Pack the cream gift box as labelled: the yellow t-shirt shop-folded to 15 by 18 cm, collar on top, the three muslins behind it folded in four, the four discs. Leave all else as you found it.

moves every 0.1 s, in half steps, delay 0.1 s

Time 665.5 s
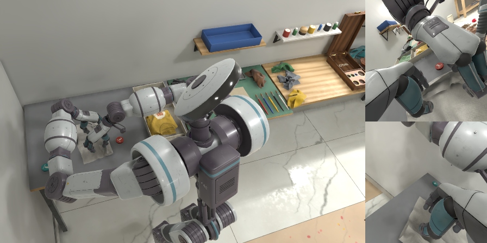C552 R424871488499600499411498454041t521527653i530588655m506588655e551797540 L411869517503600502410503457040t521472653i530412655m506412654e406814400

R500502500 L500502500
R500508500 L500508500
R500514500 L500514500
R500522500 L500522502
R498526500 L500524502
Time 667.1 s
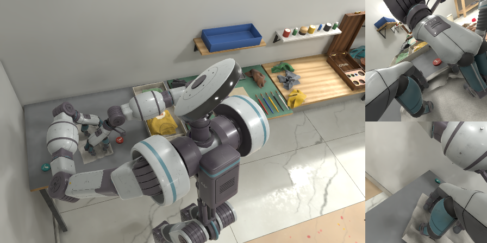C552 R424879488499600499411499454037t521529653i530586655m506586655e551801538 L411877518504600502410504457037t521471653i530414655m506414654e408817402

R506500504i500494500m500495500 L506500502i500505500m500505500
R506500504t500503500i500494500m500495500 L508502503500500498500t500497500i500505500m500505500
R506500504t500503500i500494500m500495500 L508502503502500496500t500497500i500505500m500505500
R508500505t500503500i500494500m500495500 L508502505t500496500i500505500m500505500
R508500505t500503500i500494500m500495500 L506502504t500496500i500505500m500505500
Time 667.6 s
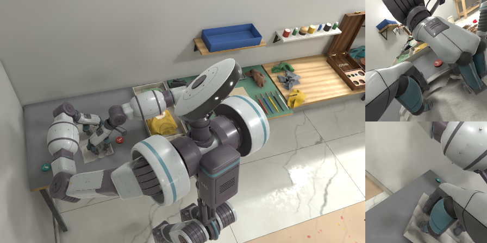C552 R426879489500600499412499453023t521534653i530577655m506578655e553801538 L413877518506600503410507457024t522466653i530422655m506422654e409818402

R506500502t500504500i500494500m500495500 L508502505500500498500t500496500i500505500m500505500
R506500504t500504500i500494500m500495500 L508502503t500496500i500505500m500505500
R508500505t500504500i500494500m500495500 L508502503t500496500i500505500m500505500
R508500505t500504501i500493500m500495500 L508502503500500498500t500495500i500505500m500505500
R506500502t500504501i500493500m500495500 L510502505t500495500i500506500m500505500
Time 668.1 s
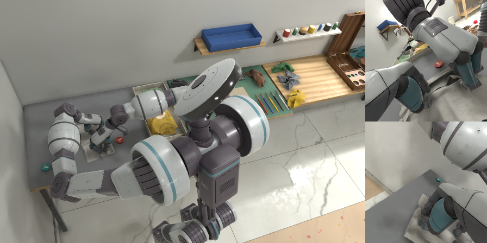C552 R428879489500600499412499453009t521540653i530568655m506570655e555801539 L415877519507600503410508457011t522461653i530430655m506430655e409818402

R506502502t500505500i500493499m500495500 L508500505t500495500i500506500m500505500
R504502502t500507500m500495500 L506500504t500495500i500506500m500505500
Rt500507499m500494499 L504500502t500495500i500506499m500505500
Rt500507500m500495500 Lt500495500i500505499m500505500
Lt500494500
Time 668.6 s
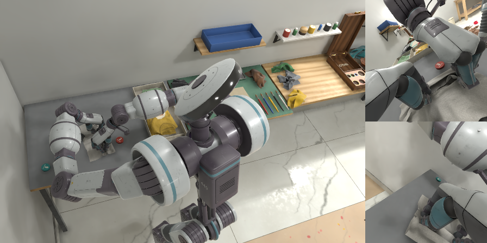C552 R429879490500600499412499453000t521546654i530562655m506562655e555801539 L416877520508600503410508457000t522455654i530436655m506438655e410818403

Rt501514496i499491497m500497498 Lt500493499
Rt503527490i499483493m501491495 Lt500491497i499507497m500503498
Rt505536484i499477489m501488493 Lt501479492i499515494m501507496
Lt503468487i498522490m501511494
Lt503466485i498524489
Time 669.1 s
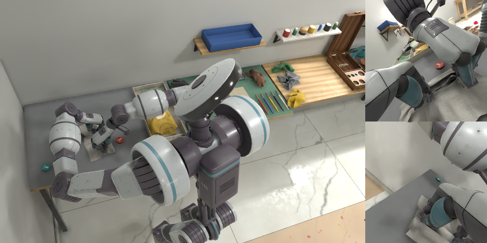C552 R429879490500600499412499453000t520550653i529559654m506561654e555801539 L416877520508600503410508457000t522453654i531437655m506441654e410818403

R500500500i499481491 Li497524489
hold
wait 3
Rt505532486 L498502500
Rt504523490i499490496m500496497 L496502500t503475490i499516493m501501498
R496502498t503500497i500509501m500513500 L494502498500500502500t501498497i500492500m500484501
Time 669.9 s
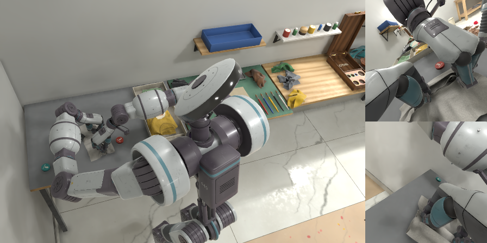C552 R429879490500600499412499453000t520550653i529560654m506561654e555801539 L416877520508600503410508457000t522453654i530436655m506441653e410818403

R494502498t502482501i500525502m500523501 L494502498t500519500i500479501m500467504
R492500495t503477501i500529500m500528501 L494502498t499525500i500474500m500474501
R494500498t501478501i500521500m500519500 L494500498t499522501i500481499m500485499
R494500496i500514499m500508500 L494502498t500514500i500490499m500494499
R494500498t499495500i500505500m500502500 L494502498500500502500t500508500i500497499m500497500
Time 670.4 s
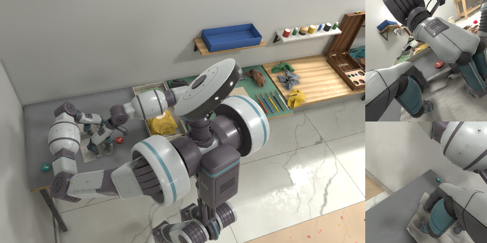C552 R427879489500600499412499453043t522527653i529590655m506591654e554801539 L414877519507600503410507457044t521474653i530410655m506410654e409818402

R492500497i500501500e492494499 L494502498i500499500
R494500498 L492502495
R494500498 L492502495
R494502498 L494502496498500500500t500501500
R492500497 L494502498498500502500t500498500i500502500m500501500
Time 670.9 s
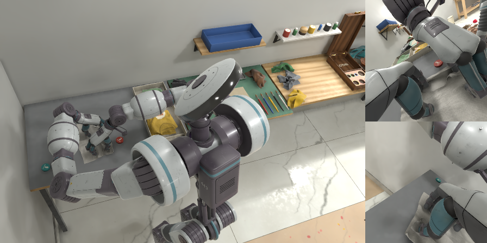C552 R426879488500600499412499453046t521524653i529591655m506591655e552800538 L413877518506600503410506457050t521479653i530409655m506409655e409817402

R492500497 L494502498t501493499i500504499m500502499
R494500498 L494502498t501490499i500505499m500503499
R494500496 L494502498
R494500496 L494500498500500502500t500497500
R494500498 L494500498t500501500m500502500
